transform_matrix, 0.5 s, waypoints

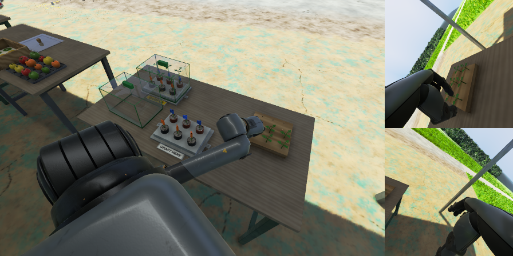R 514 -304 1390, 0 0 -100, 100 0 0, 96, tips 17 -13 122, 29 106 123, 6 107 125, -18 107 121. L 553 259 950, 30 25 -92, -93 29 -22, 10, tips 17 -27 123, 25 -65 125, 6 -44 74, -13 -40 66. Base. Head 52 50. Camera 98 60 1517, 40 50 -77, 78 -62 0
right matrix: 0.000 1.000 0.000 0.514 1.000 0.000 -0.001 -0.304 -0.001 0.000 -1.000 1.390; gripper: 0.096; thumb: 0.017 -0.013 0.122; index: 0.029 0.106 0.123; middle: 0.006 0.107 0.125; ring: -0.018 0.107 0.121
left matrix: -0.213 -0.930 0.299 0.553 -0.923 0.292 0.250 0.259 -0.320 -0.223 -0.921 0.950; gripper: 0.010; thumb: 0.017 -0.027 0.123; index: 0.025 -0.065 0.125; middle: 0.006 -0.044 0.074; ring: -0.013 -0.040 0.066
base: 0.000 0.000 0.000
head: 0.899 0.873

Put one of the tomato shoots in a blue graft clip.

right matrix: 0.000 1.000 0.000 0.514 1.000 0.000 0.000 -0.304 0.000 0.000 -1.000 1.390
left matrix: -0.229 -0.892 0.390 0.672 -0.856 0.376 0.355 0.137 -0.463 -0.253 -0.849 0.912; gripper: 0.013; thumb: 0.017 -0.025 0.123; index: 0.026 -0.067 0.125; middle: 0.006 -0.044 0.075; ring: -0.013 -0.040 0.067
